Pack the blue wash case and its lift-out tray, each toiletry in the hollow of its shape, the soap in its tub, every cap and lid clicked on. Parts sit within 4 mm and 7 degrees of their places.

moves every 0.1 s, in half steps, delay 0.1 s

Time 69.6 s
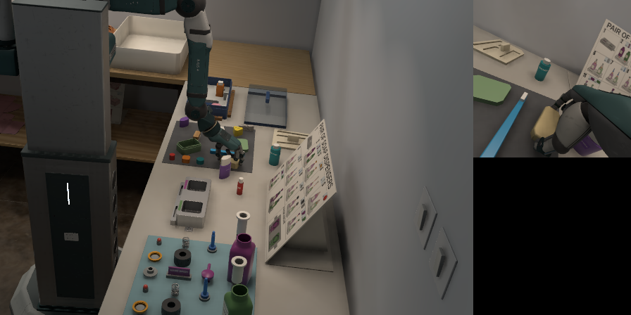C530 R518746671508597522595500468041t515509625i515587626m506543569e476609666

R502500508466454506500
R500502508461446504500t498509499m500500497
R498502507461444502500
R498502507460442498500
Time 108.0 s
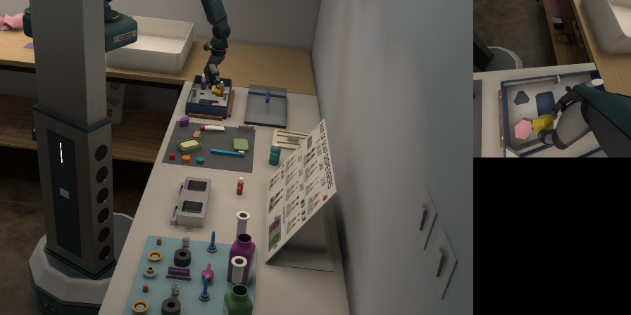C530 R501729786530579447447560560018t515524624i516569625m507545563e465595770

R474500483489444533500
R468500478492446534500
R461500474494448535500
R456504472497448537500
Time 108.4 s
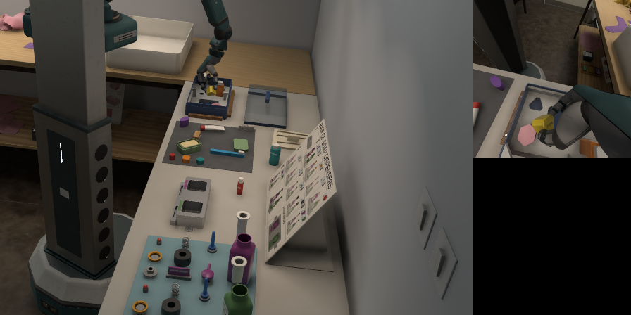C530 R495729783531584455415546527018t515524624i516569625m507545563e465599771

R455522470499452536500
R460540471501460535500
R471548480499472525500
R482544489500484515500
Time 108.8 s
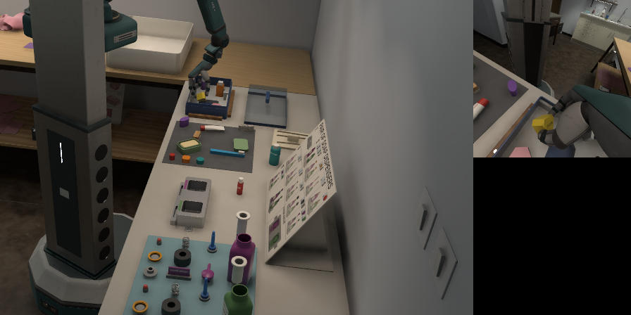C530 R486735777522590463403522496018t515524624i516569625m507545563e466605772

R490528495500494506500
R497512497
R497506499500500500500
hold
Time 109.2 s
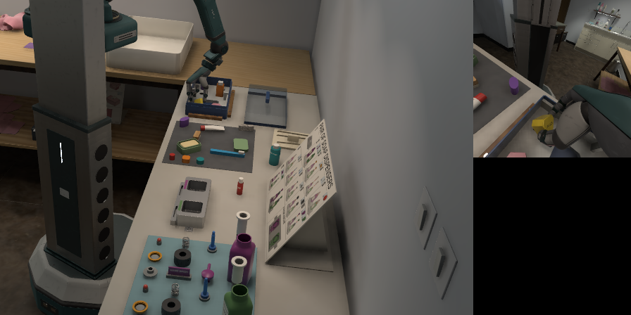C530 R484740776519591464402518491018t515523624i516568625m507545563e466612772

hold
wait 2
R494492502504502492500
R492482502508504485500
R490484501513506475500
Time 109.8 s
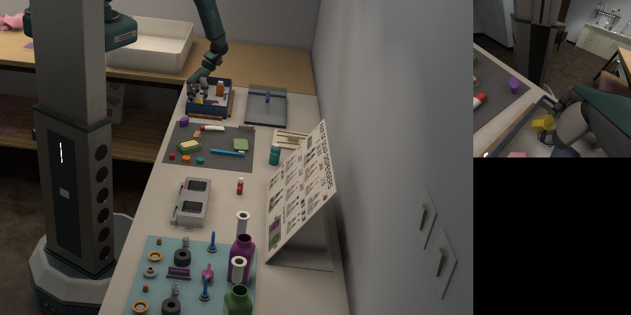C530 R484739776521591465402519492018t515523624i516568625m507545563e466611772

R490492501516508472500
R492496500511504480500
R494500500505502490500
hold
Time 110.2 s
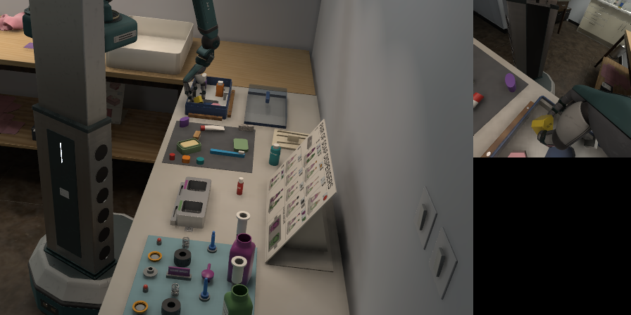C530 R483737776534590473406535498018t515522624i516567625m507545563e464600772

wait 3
R498502501
hold
hold
R498488501
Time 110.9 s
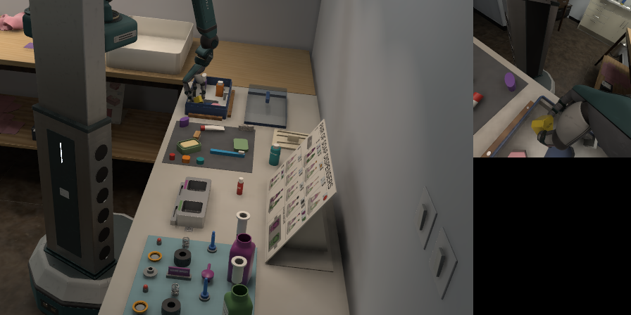C530 R483737776536590474407536498019t515522624i516566625m507545563e464599772

R498468501
R498438501
R498414501
R500420500
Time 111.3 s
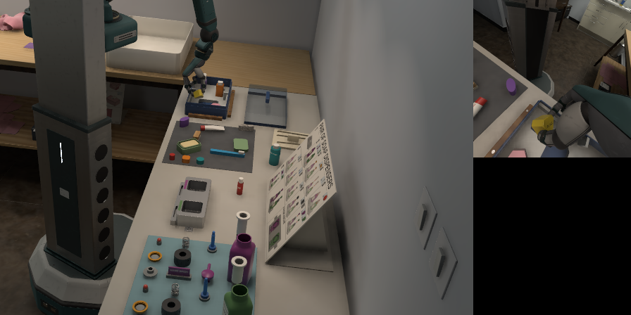C530 R483728776536590474407537498018t515523624i516568625m507545563e463593771

R500444500
R501472502
R501490502
hold
